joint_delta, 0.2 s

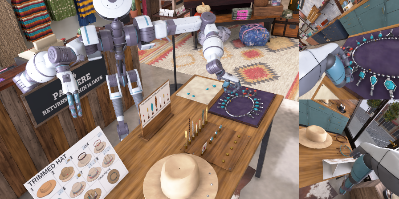R joints 96 59 -46 110 -115 94 -140, 719 -325 389, 0 0 -100, 100 0 0, 119, tips 21 -14 152, 30 130 154, 6 130 155. L joints 117 97 -119 118 37 -83 114, 467 683 39, 1 7 -100, -18 -98 -7, 3, tips 24 -41 133, 27 -72 135, 9 -55 85. Torso joints 479. Base. Camera 1797 -195 1067, -81 17 -56, 27 96 -10

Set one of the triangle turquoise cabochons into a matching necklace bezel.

Rt500500500 L498497498493507514503497t500498499i500502499m500500501 B500500500
